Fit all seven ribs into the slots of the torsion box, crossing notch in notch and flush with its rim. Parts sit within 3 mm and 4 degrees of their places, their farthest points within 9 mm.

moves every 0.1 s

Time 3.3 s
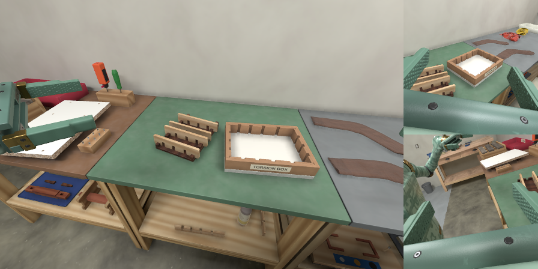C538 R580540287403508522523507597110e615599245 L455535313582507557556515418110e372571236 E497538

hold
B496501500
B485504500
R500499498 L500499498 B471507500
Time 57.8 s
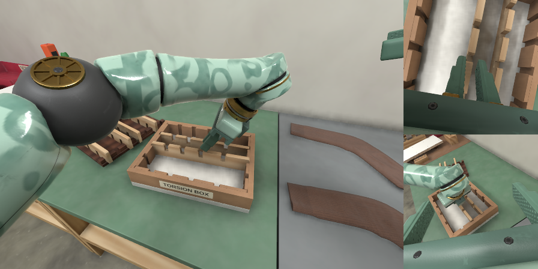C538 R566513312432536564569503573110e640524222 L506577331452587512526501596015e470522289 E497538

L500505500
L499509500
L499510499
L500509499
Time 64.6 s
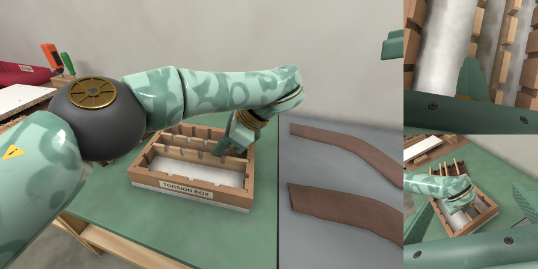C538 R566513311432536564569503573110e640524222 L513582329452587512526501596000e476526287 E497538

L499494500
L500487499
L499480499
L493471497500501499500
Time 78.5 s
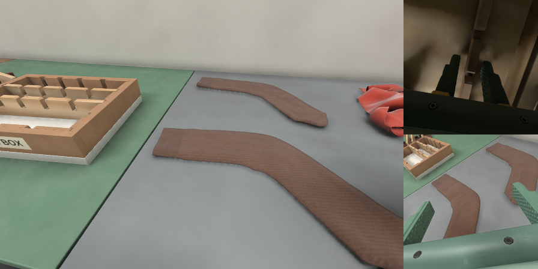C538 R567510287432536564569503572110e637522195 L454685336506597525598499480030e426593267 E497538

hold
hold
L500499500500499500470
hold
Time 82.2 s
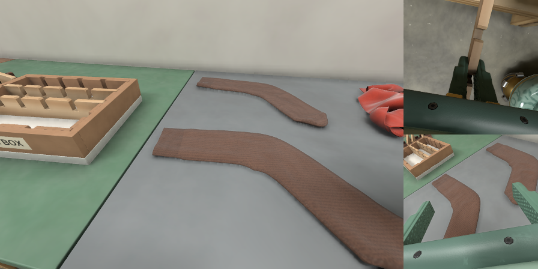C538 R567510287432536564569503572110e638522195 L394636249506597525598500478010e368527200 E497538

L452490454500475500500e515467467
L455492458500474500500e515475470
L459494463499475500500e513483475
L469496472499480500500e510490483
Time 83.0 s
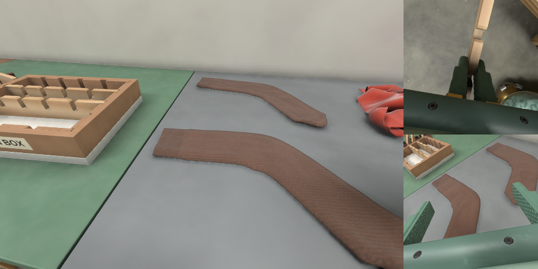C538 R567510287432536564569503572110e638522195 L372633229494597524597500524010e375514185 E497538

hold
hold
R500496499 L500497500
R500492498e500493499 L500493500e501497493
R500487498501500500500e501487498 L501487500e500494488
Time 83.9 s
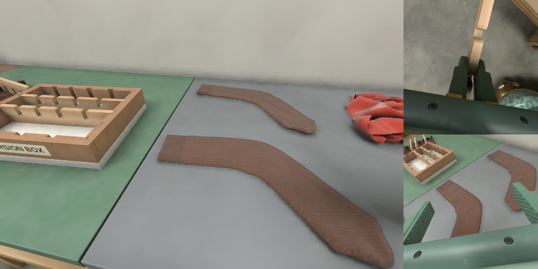C538 R567509291432535564569502572110e638522201 L372632235494597525597500524010e375517185 E497538

R500475498e503477501 L500475499e499480491
R500477499e503478501 L500476500e498482492
R500478500501500500500e503477500 L500477500e498482492
R500478499e502477500 L500477500e498482493
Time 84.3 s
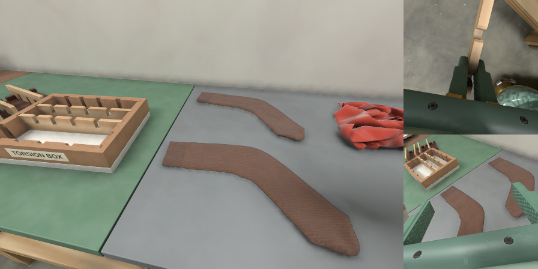C538 R566509297432535564569502572110e639522207 L372632241494597525597500524010e374519187 E497538

R500477499e502478501 L500478500e498482493
R501478500e502479501 L500479500e498483494
R501480500e502479501 L500480500e498484494
R500481500e502480501 L500480500e497484494
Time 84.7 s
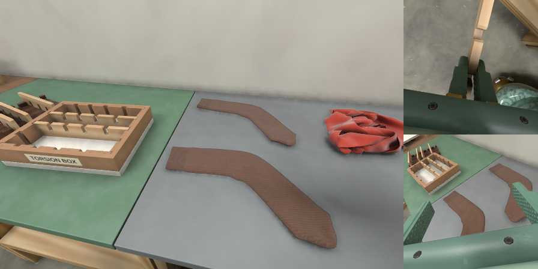C538 R566509302432535564569502573110e640522213 L372632246494597525597500524010e373521190 E497538

R500478499e502478501 L500478499e498482494
R500477500500500500500e501477500 L500477499e498480494
R500479500e501477500 L500478500e498482495
R500481500e501478499 L500480501e497483496
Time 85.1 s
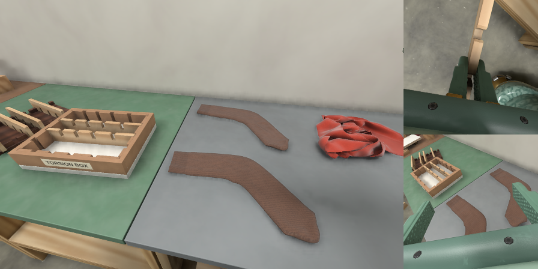C538 R566510308432535564569502573110e640522218 L371633251494597525597500524010e372523193 E497538

R501479500e501477498 L500479499e497482496
R501477500e500474498 L500476499e498480496
R500477500e499473498 L500477500e498481496
R500479500e499474497 L500479500e498482497
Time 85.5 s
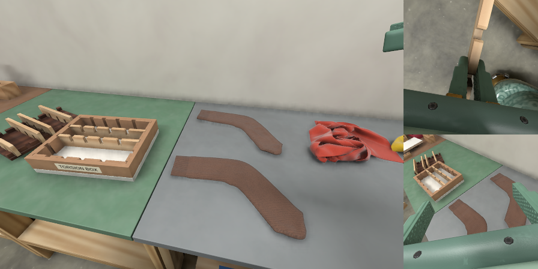C538 R566511312432535564569502573110e640520222 L371634256494597525597500524010e370524196 E497538

R500480500e499474497 L500479500e498482497
R500478500e499472497 L500478500e498481497
R500478501e498470497 L500477499e498480498
R500479501499500500500e498470497 L500478499e498479498
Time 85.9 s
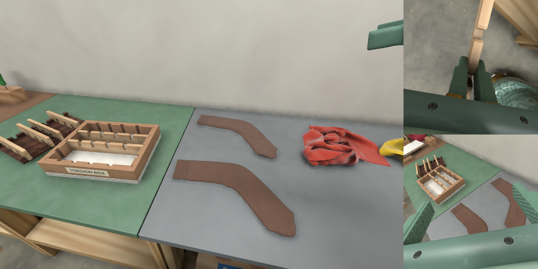C538 R565511318432535564569502573110e639519226 L371634261494597525597500524010e369527200 E497538

R500481501e499472497 L500480500e498481500
R501485501e500476497 L500484500e497484502
R501490501e500483497 L500489500499500500500e498488502
R500495501 L501494500e499493503
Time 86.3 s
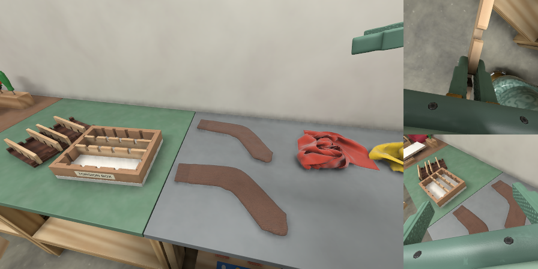C538 R565514323431536563569502573110e639517229 L371637265494597525597500524010e368528205 E497538

hold
L500498500
hold
hold
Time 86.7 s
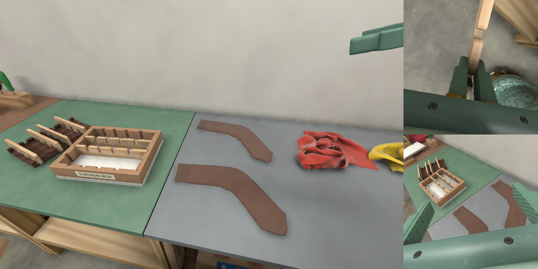C538 R565514323431536563569503573110e638517229 L371637265494597524597500524010e368528205 E497538

hold
L505497503500495500500
L512496507500488500500
L522493513500480500500
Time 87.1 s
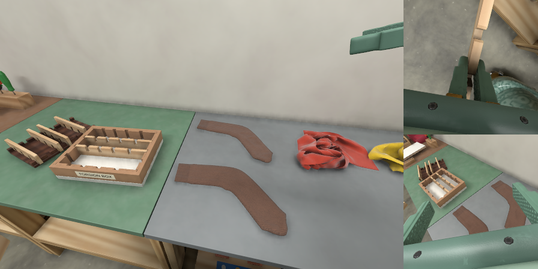C538 R565514323431536563569503573110e638517229 L373636267492597523595500531010e368529206 E497538

L529490518500474500500
L533486522500469500500
L536483524500467500500
L537477528500466500500
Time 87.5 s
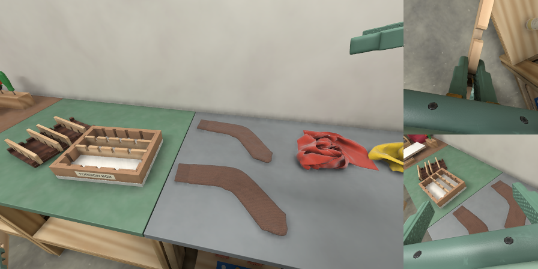C538 R565514323432536563569503573110e638517229 L384632274484597519577500563010e366538213 E497538

L537472532500467500500
L535465536500470500500
L532460538500474500500
L527457541500479500500
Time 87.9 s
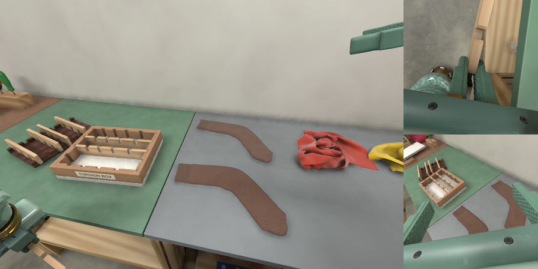C538 R565514323432536564569503573110e638517229 L401617290477597510537500593010e366550232 E497538

L523458545499484500500e515509557
L521463550499488500500e519500558
L520468554500490500500e523490557
L519475557500493500500e526481553
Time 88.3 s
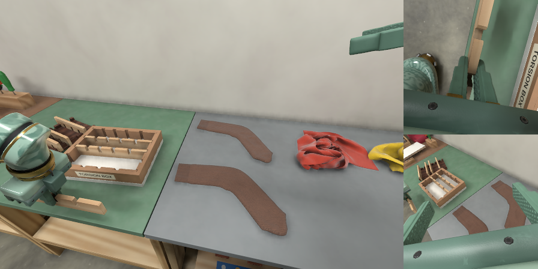C538 R565514323432536564569502573110e638517229 L410602311476597504518501598010e374551257 E497538

L517479560500496501500e531478551
L514485560501498501500e534484546
L513491558501499500500e535487540
L511498552e534491533
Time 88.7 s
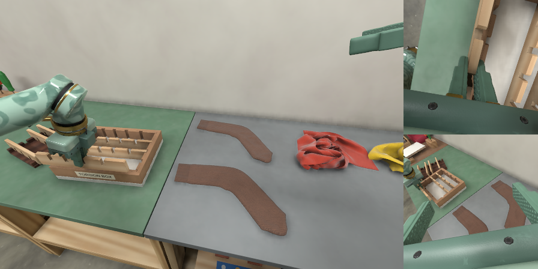C538 R565514323432536564569503573110e638517229 L417596337475597502513502599010e389543277 E497538

L509503544501500500500
L506509530
L503513517
L500511507
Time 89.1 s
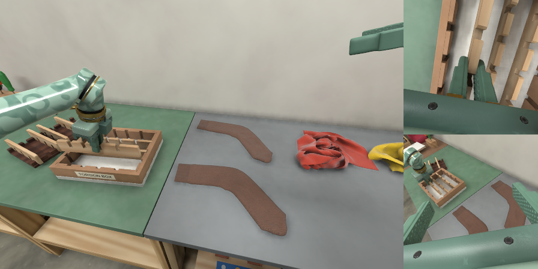C538 R565514323432536563569503573110e638517229 L420599350475597502513501599010e400543286 E497538

hold
L500500499
hold
hold
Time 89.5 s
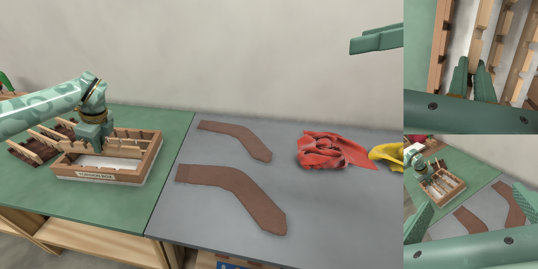C538 R565514323431536563569503573110e638517229 L420600351475597502513501599010e400544286 E497538

hold
L499500499
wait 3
L499502498
L498505497501499501500
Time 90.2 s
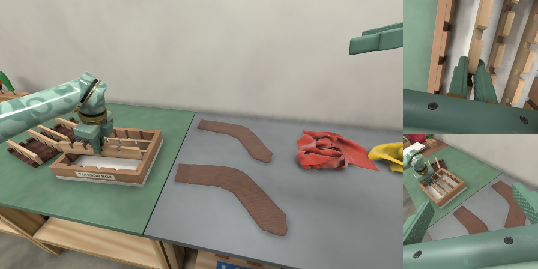C538 R565514323431536563569503573110e638517229 L420601350475597503513501599010e400545285 E497538

L499507498
L499507499
L500507499
L500508499
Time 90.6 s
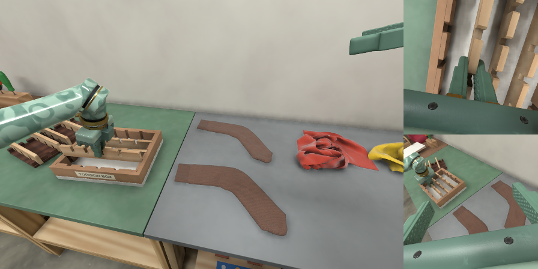C538 R565514323431536563569503573110e638517229 L419604350474597503512500599010e399546285 E497538

L500511499
L500515500
L500523500
L499529500
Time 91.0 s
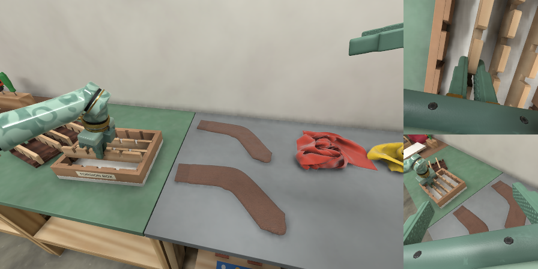C538 R565514323431535564569502573110e638518230 L419606352474597504512499599010e399548286 E497538

L499529499
L499526499
L500523499
L500523499
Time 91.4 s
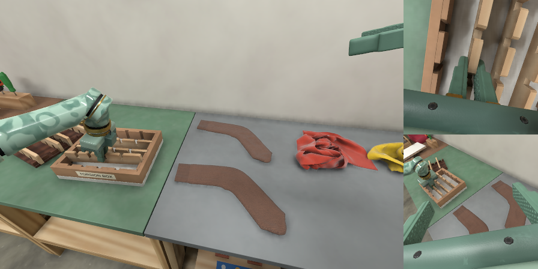C538 R565514323431536564569502573110e638518230 L419610351474597504512499599010e399550286 E497538

L500524499
L500523499
L500521499
hold
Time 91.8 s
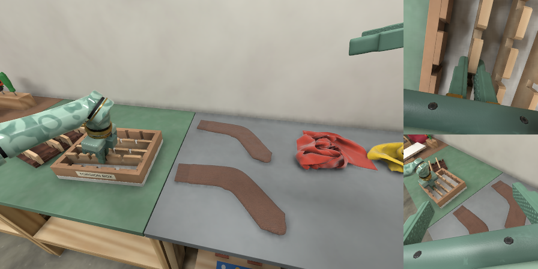C538 R565514323431535564569502573110e638518230 L419612351474596504512499599010e400551286 E497538

hold
hold
L500520499
L500521499
L500522499
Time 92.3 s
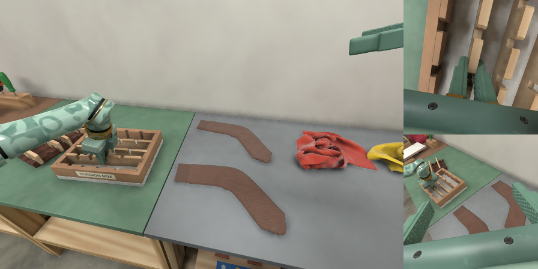C538 R565514323431535564569502573110e638518230 L419613351474596504512499599010e400552286 E497538

L500521500
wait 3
L500521499
L500522499
L500524499
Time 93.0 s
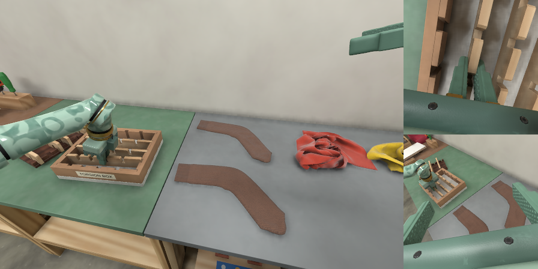C538 R565514323431535564569502573110e638518231 L419613352473596504512499599010e400552287 E497538

L500525500
hold
R498501505
hold
hold
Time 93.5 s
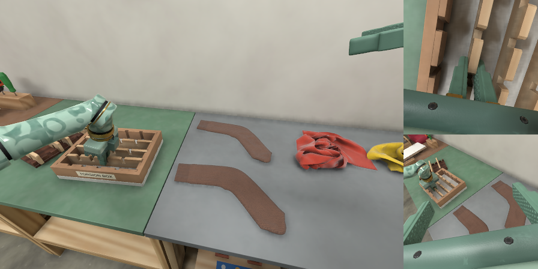C538 R565514323431535564569502573110e638518231 L419614352472596504512499599010e400553287 E497538

L500512499498500497520
L500503499
L499496501
L501490499
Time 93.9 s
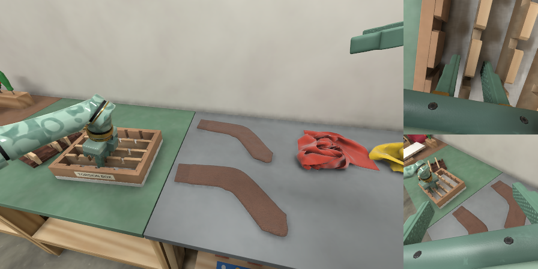C538 R565514323432536563569503573110e638517229 L419614350474597502512501599030e400552284 E497538

L501486498
L500481500500500500500
L502475500
L508473498
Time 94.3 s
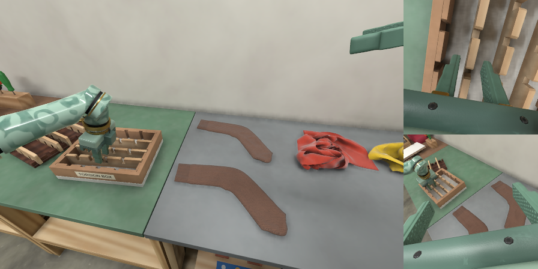C538 R565514323432536563569503573110e638517229 L420607350474597503512500599030e400548285 E497538

L519482496
L529494496
L534500496
L535501496
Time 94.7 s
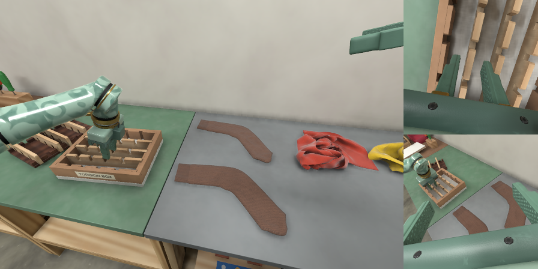C538 R565514323431536563569503573110e638517229 L430602349474597503512500599030e403545288 E497538

L530501496
L523501496500500500470
L512501498
L504502499
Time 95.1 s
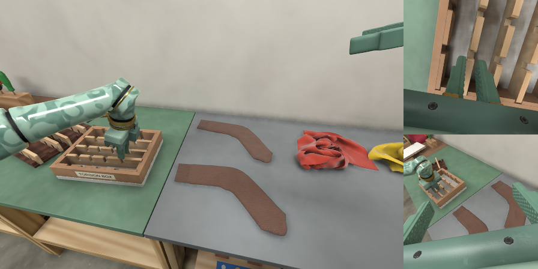C538 R565514323431536563569503573110e638517229 L440602348474597503512500599000e408546290 E497538

L500506500
L499509500e500500500
L499510500e500499500
L500508500e500499500
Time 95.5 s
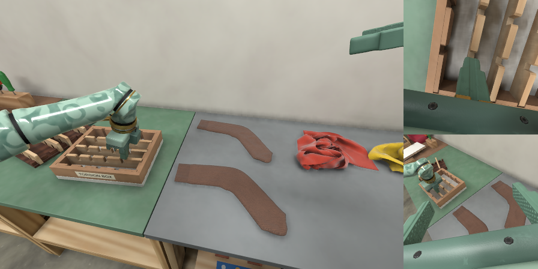C538 R565514323431536563569503573110e638517229 L440605348474597503512500599000e408546291 E497538

L500508499
L500510499
L500513499
L500517499
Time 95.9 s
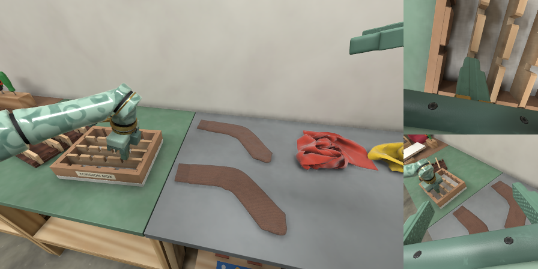C538 R565514323431536564569502573110e638517230 L440606348474597504512499599000e408546291 E497538

L500519500
L500518500
L499517500
L499515500
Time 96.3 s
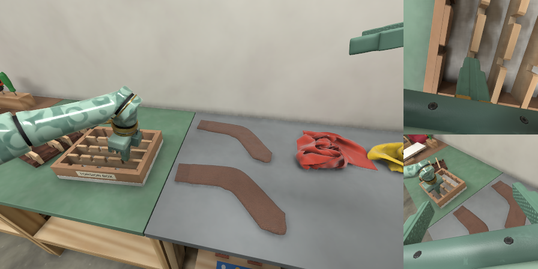C538 R565514323431535564569502573110e638517230 L440607349474596504512499599000e409547292 E497538

L499507499
L499499499
L500497499
hold
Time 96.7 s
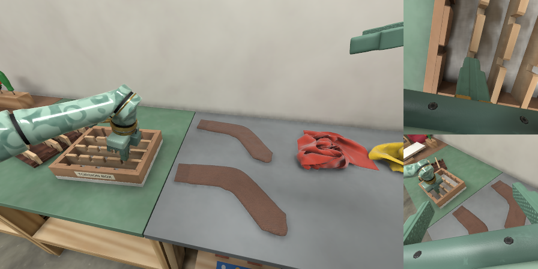C538 R565514323431536563569503573110e638517229 L440607347474597503512500599000e408546290 E497538

hold
hold
R501508498501499501500 L500498500500500500526
R500517496502498503500 L500494500
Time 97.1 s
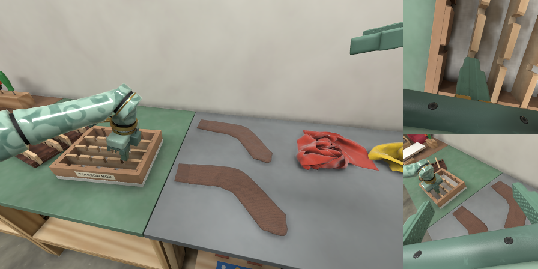C538 R565514323431536564569502573110e639519229 L440606347474597503512500599000e408545291 E497538

R498528497503495504500 L500489500
R493535500504492504500e507541510 L500486499
R487536507504489504500e503546521 L500481500
R482532516503487503500e497559540 L499474499
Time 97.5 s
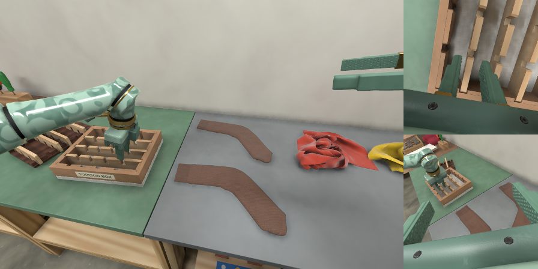C538 R563526323424528559562502579110e642537234 L440602347474597503512500599026e408542291 E497538

R479531524502487503500e487564553 L499469500
R473526532501485502500e476555561 L488468504500499505500
R469524538500484500500 L471469509501498511500
R466518540500484499500 L455478514502497517500
